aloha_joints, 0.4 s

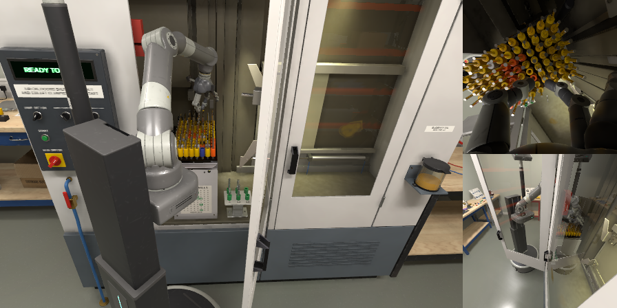R joints -47 44 -32 73 13 77 -22, 645 369 1173, 2 20 -98, 98 18 6, 18, tips 0 -22 176, 30 124 157, 0 19 178, -30 124 157. Torso joints 910. Base. Camera -384 -620 1717, 69 52 -51, 61 -79 3
[-0.825, 0.771, -0.554, 1.271, 0.231, 1.347, -0.391, 0.12, 0.000, -0.022, 0.176, 0.030, 0.124, 0.157, 0.000, 0.019, 0.178, -0.030, 0.124, 0.157, 0.910, 0.000, 0.000, 0.000]

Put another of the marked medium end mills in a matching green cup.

[-0.844, 0.835, -0.531, 1.279, 0.269, 1.253, -0.347, 0.12, 0.000, -0.021, 0.176, 0.030, 0.124, 0.158, 0.000, 0.019, 0.178, -0.030, 0.124, 0.157, 0.910, 0.000, 0.000, -0.001]
